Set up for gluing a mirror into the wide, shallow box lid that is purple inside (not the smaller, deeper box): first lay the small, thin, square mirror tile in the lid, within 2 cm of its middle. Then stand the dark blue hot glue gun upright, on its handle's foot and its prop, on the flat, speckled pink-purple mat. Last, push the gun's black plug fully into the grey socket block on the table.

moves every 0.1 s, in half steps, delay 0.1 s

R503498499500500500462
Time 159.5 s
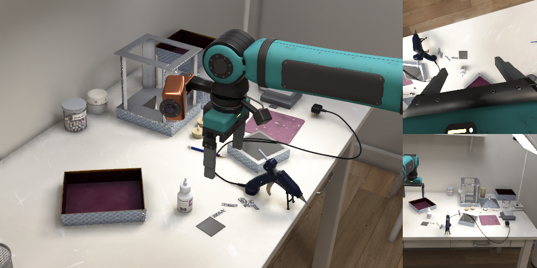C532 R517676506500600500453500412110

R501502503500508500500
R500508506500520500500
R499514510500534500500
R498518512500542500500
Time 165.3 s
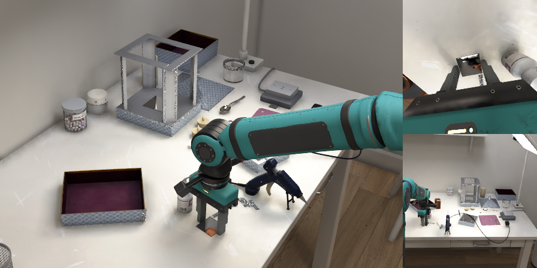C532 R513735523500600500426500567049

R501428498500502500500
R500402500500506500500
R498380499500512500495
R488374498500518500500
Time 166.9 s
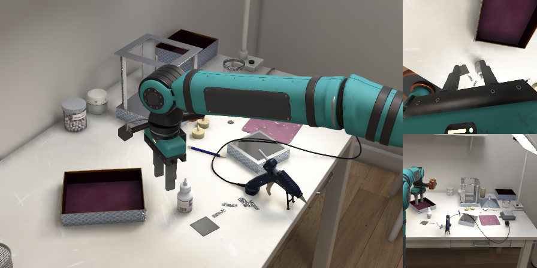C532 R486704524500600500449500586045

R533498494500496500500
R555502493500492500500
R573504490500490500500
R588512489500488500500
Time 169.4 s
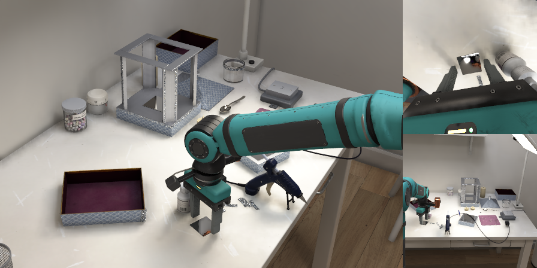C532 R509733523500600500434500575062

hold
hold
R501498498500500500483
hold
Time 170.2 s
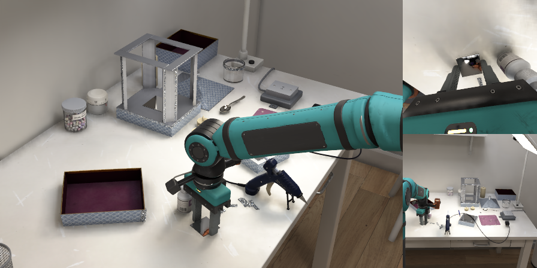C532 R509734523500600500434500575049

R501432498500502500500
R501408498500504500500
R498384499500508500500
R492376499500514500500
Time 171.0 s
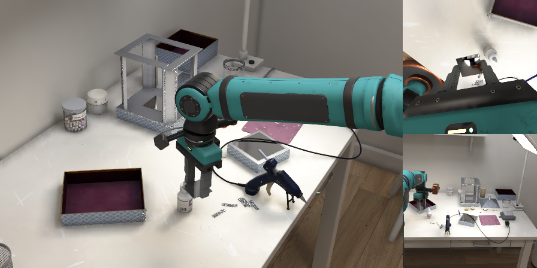C532 R501706522500600500445500583049

R367492515500524500500
R367498528500524500500
R371500540500522500500
R376500550499522502500
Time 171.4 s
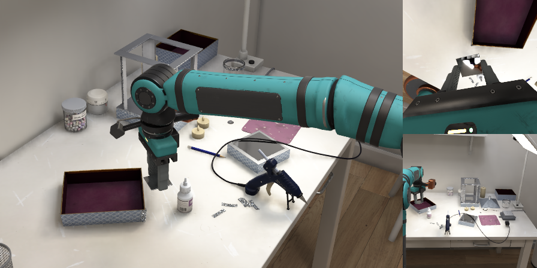C532 R479704525501600500457500590049

R380504560499522502500
R385510563499524502500
R397526559500524500500
R412540549502524501500
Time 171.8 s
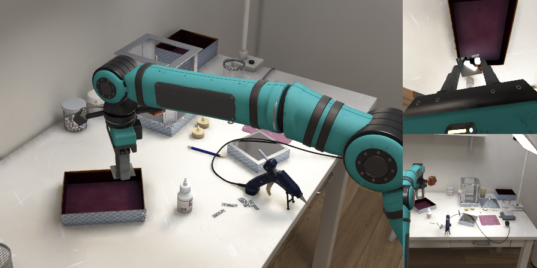C532 R459705535501600500470500595049

R438554535502522501500
R463558522501518503500
R484554511499512502500
R494544504499508502500
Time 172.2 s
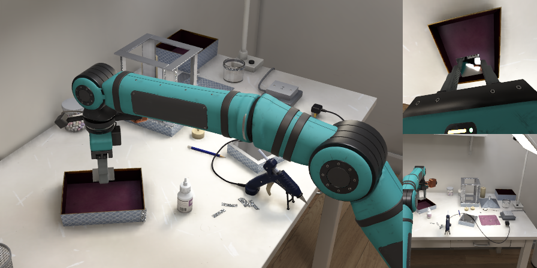C532 R448714541500600500482500598049

R499528502500506500500
hold
R503502499
hold
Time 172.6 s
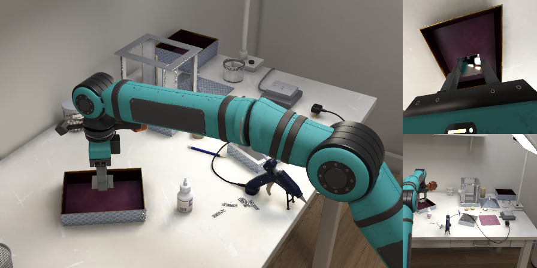C532 R448719541500600500485500599049

hold
hold
R503512499
R501528498
R500546500
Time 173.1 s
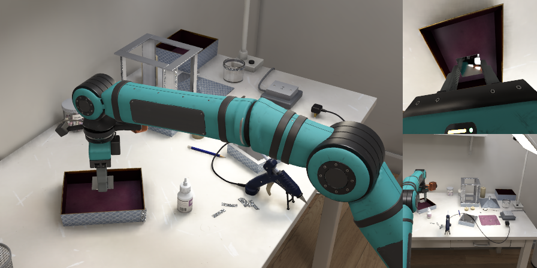C532 R448721541500600500485500599049

R498552499
R500550500
R501544498
R503532499
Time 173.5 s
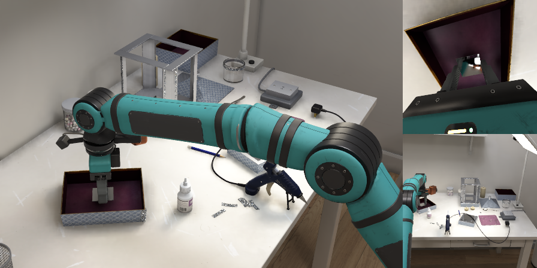C532 R447730541500600500485500599049

R503522499
R502512501
hold
hold
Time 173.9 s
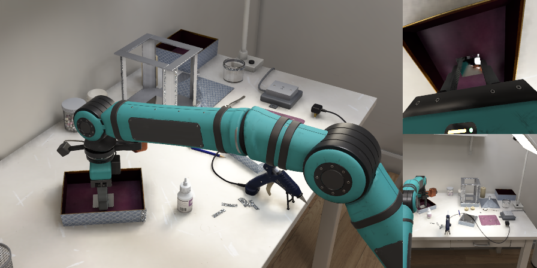C532 R447734541500600500485500599049

hold
R503496499500500500519
hold
hold
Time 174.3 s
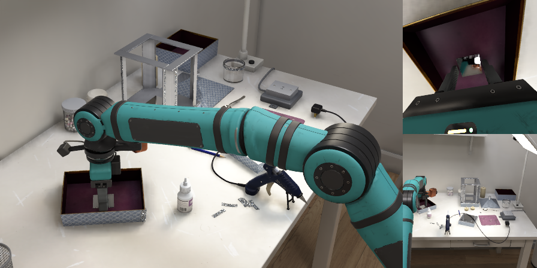C532 R447734541500600500485500599065

hold
R501494498
R501480498
R500458500
R502428501
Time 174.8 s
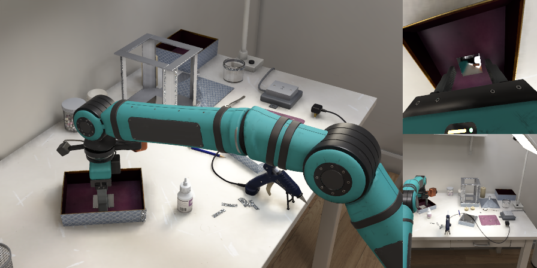C532 R447733541500600500485500599068

R502404501500504500500
R503384499500508500500
R506372500500512500500
R525372502500518500500
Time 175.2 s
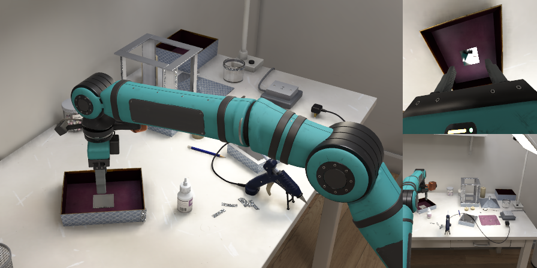C532 R447717541500600500487500599068

R549382504500522500500
R584410508500524500500
R610438511500524500500
R628466513500524500500
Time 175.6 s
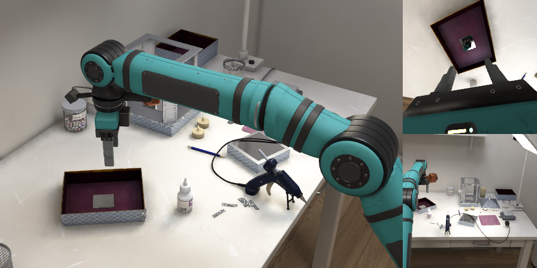C532 R456699542500600500500500600068

R635482512500522500500
R639492514500522500500
R639496514500520500500
R639498514500520500500
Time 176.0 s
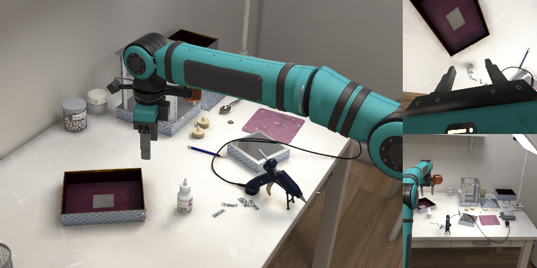C532 R478696544500600500513500599068

R639498512500520500500
R637498513501520498500
R639496514501520498500
R637496513501520498500
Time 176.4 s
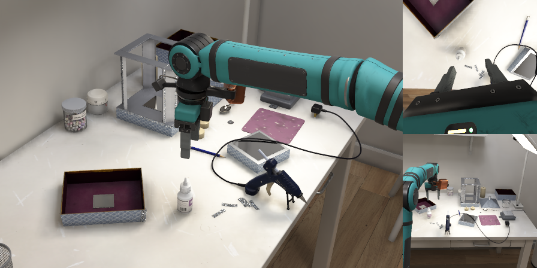C532 R502696547499600500525500597068

R639496512500520500500
R637496511500520500500
R635498512501520498500
R628502513501520498500
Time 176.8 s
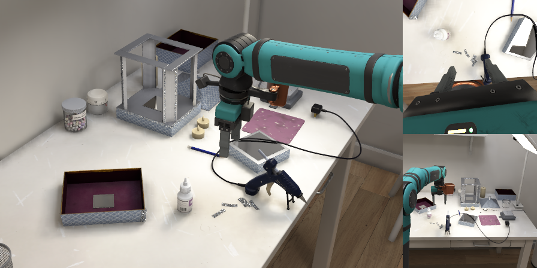C532 R525696549499600500536500593068

R616506511501518498500
R601512508501516498500
R582518506501516498500
R556524503501512498500
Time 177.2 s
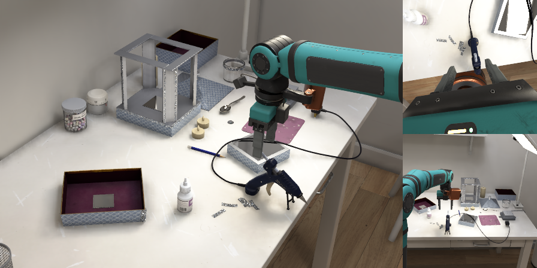C532 R544698551500600500546500589068

R531528502500510500500
R513520500
hold
hold
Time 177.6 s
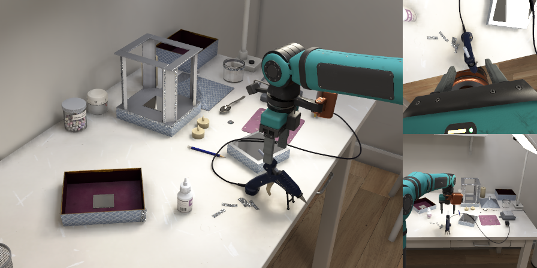C532 R549702552500600500550500586068

hold
R501514498
R499532497
R499554497500498500500
R499568497
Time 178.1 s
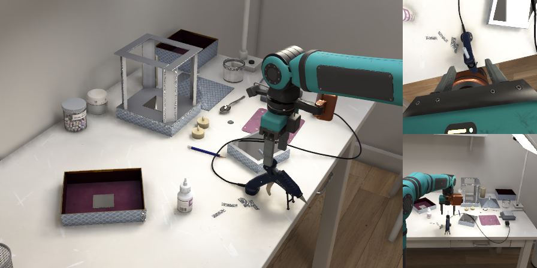C532 R549704552500600500551500586068

R499570497
R501564498
R501550498
R501536498
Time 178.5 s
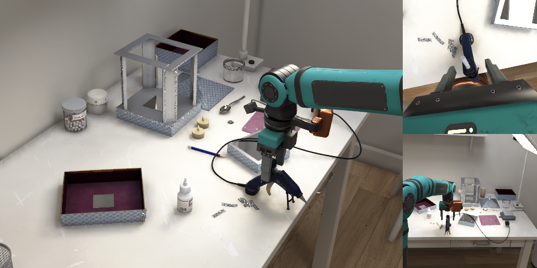C532 R549716552500600500550500587068

R501520496
hold
hold
hold
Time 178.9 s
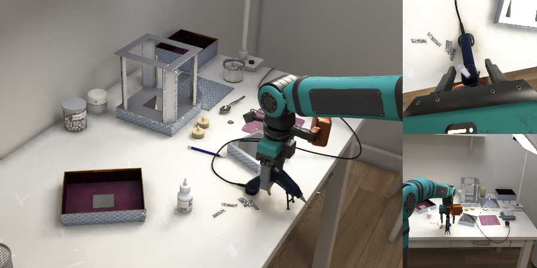C532 R549721552500600500550500587068

R501496498500500500460
R501496498500500500460
R501498498500500500460
R501498498500500500466
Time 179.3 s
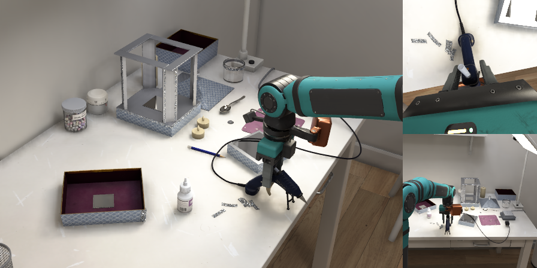C532 R549721552500600500550500587034

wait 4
R502494501
R502478501500498500500
R503460505500494500500
R504444514500482500500
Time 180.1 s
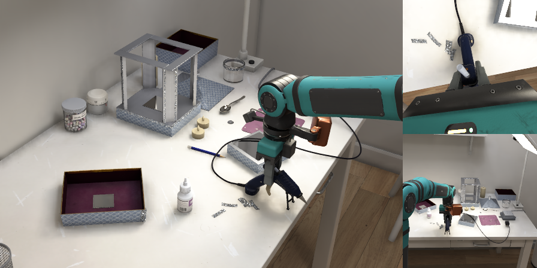C532 R549720552500600500550500587026

R504440527500468500500
R505448537502458501500
R506458540502454501500
R507466542502452501500
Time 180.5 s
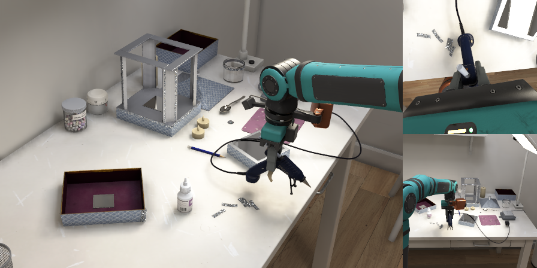C532 R549712556500600499536501593026

R509472543500452500500
R508476547500452500500
R506480546500452500500
R507484549502452501500
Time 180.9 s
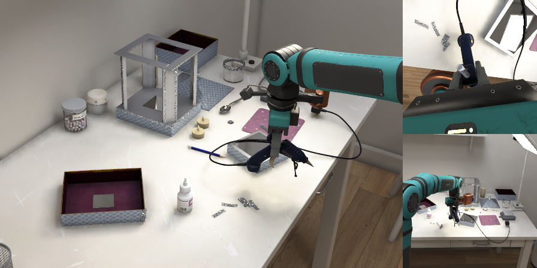C532 R550707563500600499508501600026

R507486549502452501500
R507488551502452501500
R507490551500452500500
R508492553500452500500
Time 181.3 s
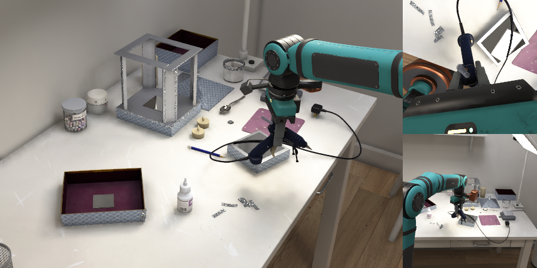C532 R551705572500600500480500598026

R510494554502452501500
R508496553502452501500
R508496553502452501500
R507496555502452501500
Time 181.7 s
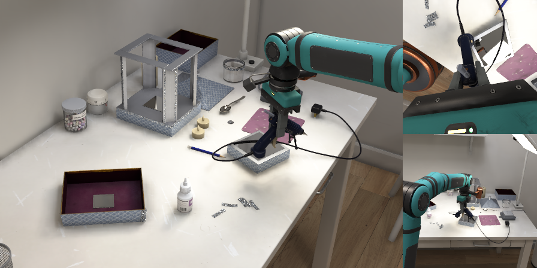C532 R553704581500600499453500588026

R507498555500452500500
R507496555500452500500
R509496556500452500500
R507496557502452501500
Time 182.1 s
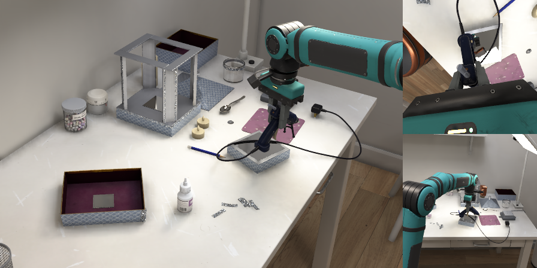C532 R554704591500600499430500572026

R506496559502452501500
R506498559502452501500
R505496561500452500500
R505496561500452500500
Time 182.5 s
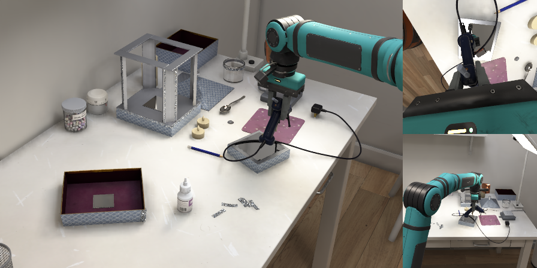C532 R555704601500600500413500549026

R505494563500452500500
R504494564502452501500
R504494566502452501500
R501494568502452501500
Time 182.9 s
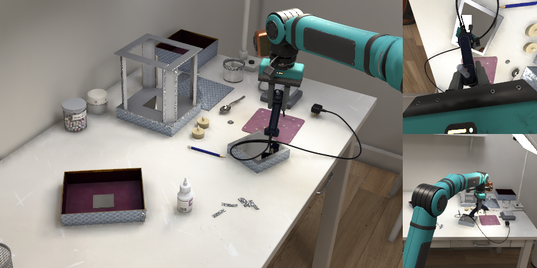C532 R555704612500600500403500522026

R500496570500452500500
R500500570500452500500
R502506570500452500500
R502514564500454500500
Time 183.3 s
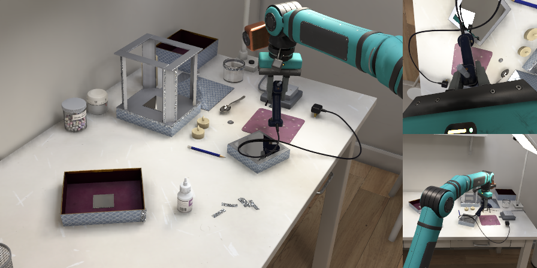C532 R555704624500600500400500494026

R500518557502458501500
R500520544502466501500
R501520534502474501500
R502512520
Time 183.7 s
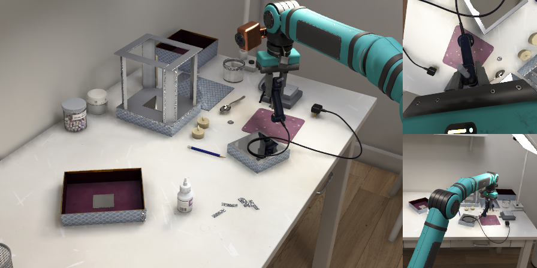C532 R555708635500600500405500469026

hold
R500498500500498500500
hold
hold
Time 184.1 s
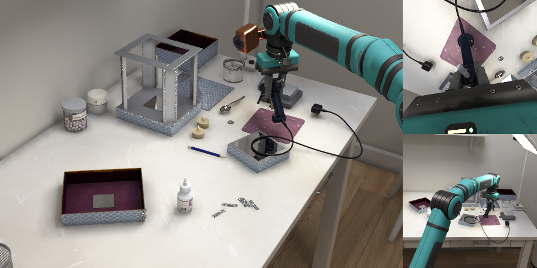C532 R555710637500600500407500463026

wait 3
R501494496
hold
hold
R499508496
R499522497
